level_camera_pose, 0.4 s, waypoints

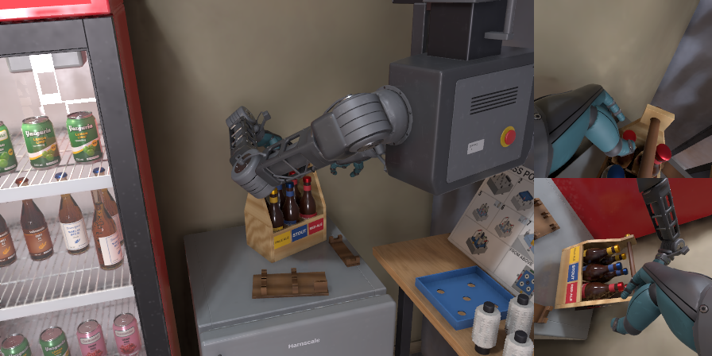R 209 571 1368, -7 79 61, -99 -15 8, 24, tips 15 20 124, 15 74 125, 7 43 75, -10 40 66. L 41 571 1497, 54 79 -28, -29 -14 -95, 24, tips 15 -20 124, 15 -74 125, 6 -43 74, -10 -40 66. Base. Camera 843, -2 39 92, 100 6 0
R552643592493579561401485508024t500500500i500500500m500500500r500500500 L510643624554579472471486405024t500500500i500500500m500500500r500500500 B500500500

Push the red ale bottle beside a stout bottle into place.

Rm500500499 L513652623553580472471486405018t500495500i500504500r500500499
